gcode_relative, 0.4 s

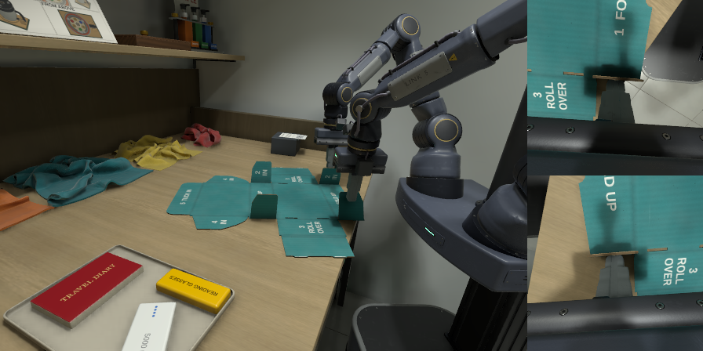R 398 -165 67, 0 10 -100, 100 2 0, 0. L 395 51 68, 0 -10 -100, -100 -2 0, 0. Base. Camera 636 689 363, -3 -93 -36, -100 2 4

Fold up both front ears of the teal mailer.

T1 G91 G1 X-0.3 Y34.5 Z-37.3 A5.3 B0.2 C0.0 S0.0
T2 G91 G1 X0.5 Y-34.5 Z-38.3 A-5.2 B0.0 C0.0 S0.4
